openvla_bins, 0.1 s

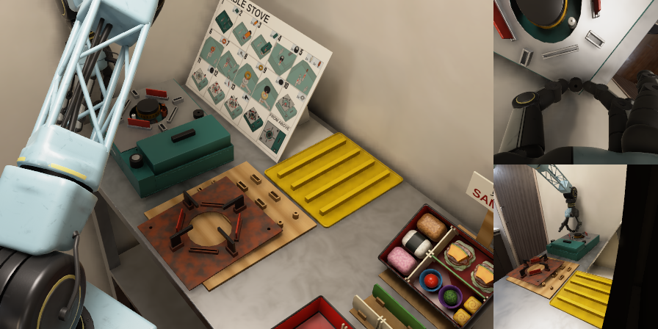R -376 -163 1464, -1 74 67, -49 59 -65, 26, tips 0 -26 176, 30 112 167, 0 24 177, -30 109 169. Camera 969, 1 -74 -68

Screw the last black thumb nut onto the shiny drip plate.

128 128 128 128 116 116 35 128 131 127 128 126 129 128 124 127 128 134 122
